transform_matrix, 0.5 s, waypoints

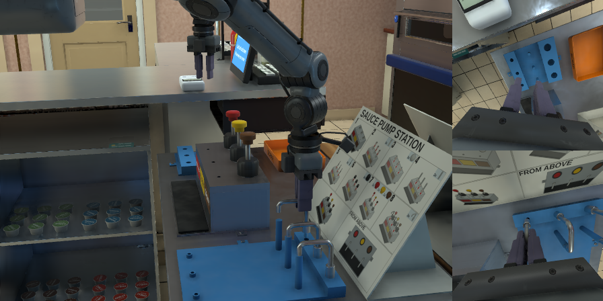R 540 -283 102, 0 0 -100, -1 -100 0, 9. L 415 384 275, 0 0 -100, 86 -51 0, 26. Base. Camera 217 -1286 561, 15 94 -31, 99 -16 -2
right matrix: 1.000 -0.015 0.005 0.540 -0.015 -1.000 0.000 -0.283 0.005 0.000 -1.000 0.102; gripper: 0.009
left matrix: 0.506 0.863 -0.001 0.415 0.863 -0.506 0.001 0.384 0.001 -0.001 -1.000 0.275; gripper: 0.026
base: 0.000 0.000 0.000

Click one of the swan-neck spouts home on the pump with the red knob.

right matrix: 1.000 -0.015 0.002 0.500 -0.015 -1.000 0.002 -0.193 0.002 -0.002 -1.000 0.256; gripper: 0.006
left matrix: 0.506 0.863 -0.001 0.416 0.863 -0.506 0.002 0.384 0.001 -0.001 -1.000 0.275
